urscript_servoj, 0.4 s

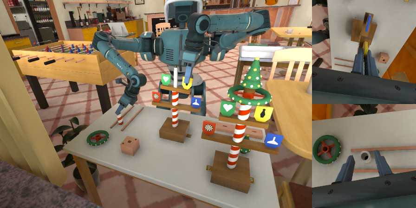R joints 110 35 -130 105 85 -92 -22, 436 -294 94, -2 -58 -81, -100 4 0, 44. L joints 118 21 -103 80 -58 87 -45, 487 52 291, -3 -14 -99, 98 -20 0, 5. Torso joints 282. Base. Camera 1142 64 550, -85 -19 -49, -19 98 -5
servoj([1.9149, 0.6036, -2.2652, 1.8349, 1.4912, -1.6075, -0.3769]) # right
rq_move(153) # right
servoj([2.0666, 0.3628, -1.7962, 1.3945, -1.0131, 1.5155, -0.7876]) # left
rq_move(244) # left
set_torso([0.282])
set_base([0.000, 0.000, 0.0000])

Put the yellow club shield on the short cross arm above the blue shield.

servoj([1.9143, 0.6032, -2.2653, 1.8331, 1.4913, -1.6070, -0.3786]) # right
servoj([2.0476, 0.3790, -1.7953, 1.4086, -1.0168, 1.4914, -0.7916]) # left
rq_move(255) # left
set_base([0.000, 0.000, 0.0001])
